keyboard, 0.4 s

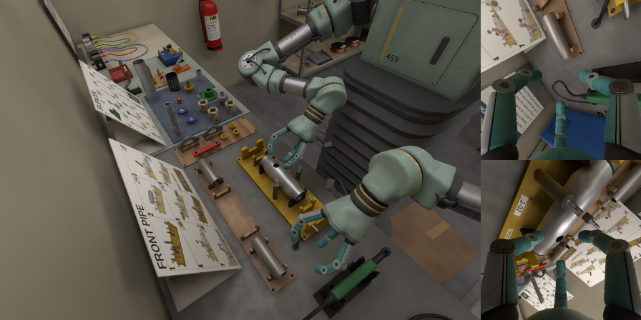R 94 577 485, -58 73 -36, -55 -68 -49, 62, tips 0 -39 147, 35 20 146, -34 20 146. L 123 521 176, -52 82 -24, 67 57 48, 68, tips 0 42 147, 36 -21 147, -36 -21 147. Base. Camera 687, -5 76 64, 100 7 0

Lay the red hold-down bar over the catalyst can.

R> a70 r9 w46 i12 q19 l3 x23 thumb 0 6 0 index -5 -2 0 middle 5 -2 0 L> a1
